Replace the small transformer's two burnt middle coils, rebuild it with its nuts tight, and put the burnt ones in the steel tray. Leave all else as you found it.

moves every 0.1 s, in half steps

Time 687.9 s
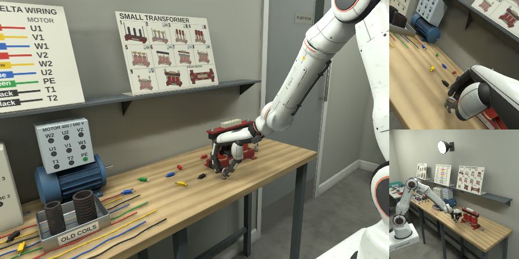C516 R524604466481597513420477555014t521547677i534583678m509581678r486557594l469556584e582476373

Rt500504500i500495500m500495500
Rt500504500i500495500m500495500
Rt500505500i500495500m500495500
Rt500505500i500494500m500496500
Rt500505500
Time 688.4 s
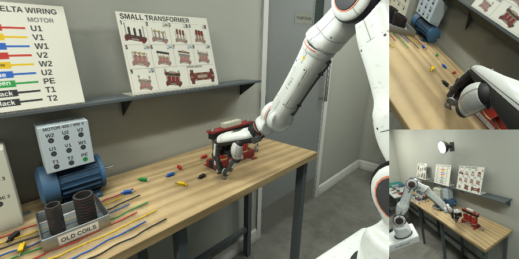C516 R524604466481597513420477555000t522553677i534575679m509574678r486557594l469556584e582476373

Rt500505500
Rt500503499i499498499m499498499r500500499
Rt500506498i499497498m499496498r500500496l501501496
hold
Rt501507498i499496499m500495498r500500496
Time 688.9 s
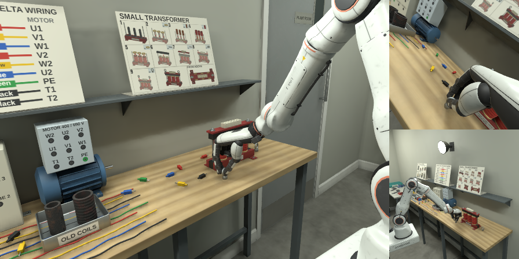C516 R524604466481597513420477555000t521555677i534574678m509573678r486557590l470556581e582476373

R503496499t501506498r500500496l501501497
R503486499i499495499m500496499r500500496l501501497
R501472498r500501496l500501497
R501444498i499496499r500501496l500501497
R500418500
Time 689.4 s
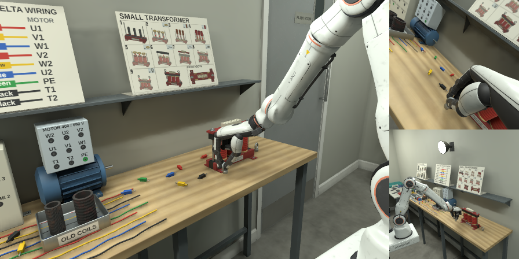C516 R524595466481597513420477555000t521554677i534573678m509572678r486558584l469558576e583474369

R499400502i499497499r500501497l500501497
R499394504
R495392515r499502498
R491396526500500500500
R484406543501502503500
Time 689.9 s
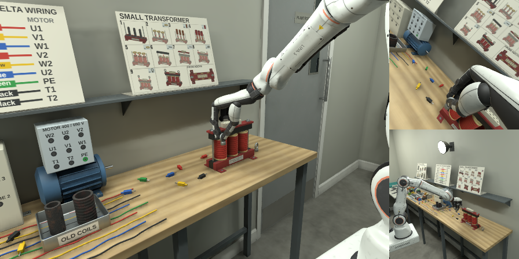C516 R523567470481597513420477555000t521554677i534573678m509572678r486559581l469559574e585470357

R479416558503502503500
R475432570503502503500
R471444575505504504500
R477478558
R484504539503502503500
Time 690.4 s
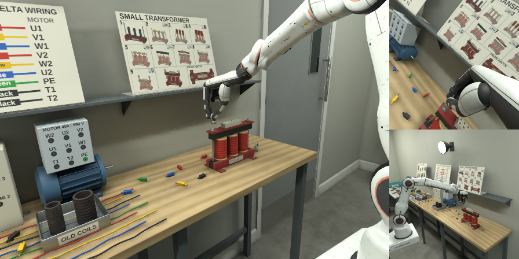C516 R516554488479597515421474556000t521554677i534573678m509572678r485559581l469559574e582473366

R493516519
R501512504
R503504497
hold
R501500498502500501500
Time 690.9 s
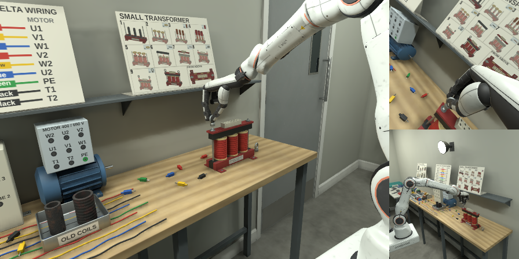C516 R515556490478596516422473556000t521554677i534573678m509572678r485559581l469559574e582474369

hold
hold
R501504498501500503500
R502510501503502503500
R502514501
